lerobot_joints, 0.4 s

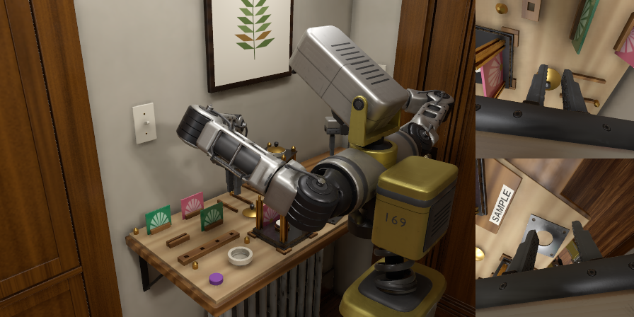R joints 138 83 -123 125 -77 99 -93, 319 -340 183, 0 0 -100, -71 -70 0, 48. L joints 113 11 -117 84 -64 72 -30, 466 24 130, 0 0 -100, 100 -5 0, 21. Torso joints 418. Base. Camera -369 841 702, 66 -66 -37, -71 -70 -2
{"right_j1.pos": 138.1, "right_j2.pos": 82.6, "right_j3.pos": -123.2, "right_j4.pos": 125.5, "right_j5.pos": -77.2, "right_j6.pos": 98.5, "right_j7.pos": -92.5, "right_grip.pos": 44, "left_j1.pos": 112.9, "left_j2.pos": 11.3, "left_j3.pos": -116.8, "left_j4.pos": 83.9, "left_j5.pos": -63.8, "left_j6.pos": 72.3, "left_j7.pos": -29.7, "left_grip.pos": 19, "t1.pos": 417.7, "forward.pos": 0.0, "left.pos": 0.0, "turn_left.pos": 0.0}

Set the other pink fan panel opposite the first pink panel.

{"right_j1.pos": 138.0, "right_j2.pos": 82.7, "right_j3.pos": -123.3, "right_j4.pos": 125.5, "right_j5.pos": -77.2, "right_j6.pos": 98.5, "right_j7.pos": -92.5, "right_grip.pos": 44, "left_j1.pos": 105.1, "left_j2.pos": 7.1, "left_j3.pos": -117.2, "left_j4.pos": 53.7, "left_j5.pos": -62.6, "left_j6.pos": 79.3, "left_j7.pos": -52.7, "left_grip.pos": 19, "t1.pos": 417.9, "forward.pos": -0.2, "left.pos": 0.0, "turn_left.pos": 0.0}
